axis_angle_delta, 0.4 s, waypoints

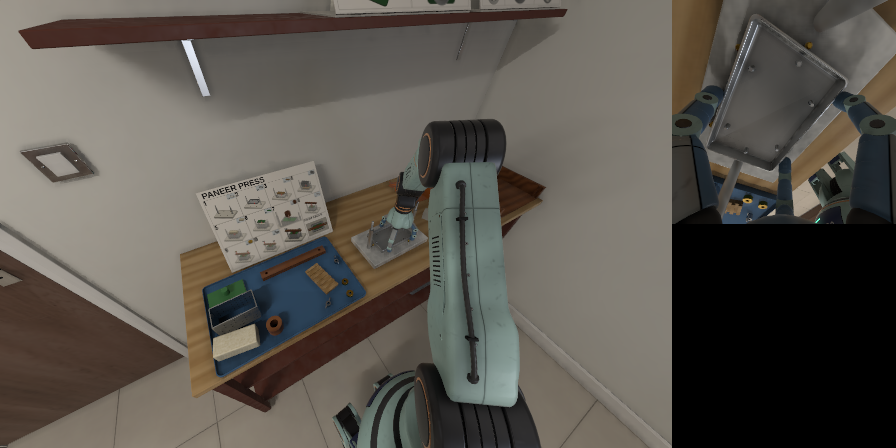R 425 -319 49, 0 0 -100, -100 -1 0, 125, tips 0 -80 146, 58 35 148, -55 33 148. Base. Camera 42 169 712, 61 -35 -71, -50 -86 0

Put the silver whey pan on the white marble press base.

position: -0.1 0.0 -0.1; rotation: -0.67 -0.75 0.01 0.2; gripper: 14.2; thumb: 0.0 -0.5 0.0; index: 1.3 0.6 -0.1; middle: -1.7 0.9 -0.2
base: 0.0 0.0 0.0
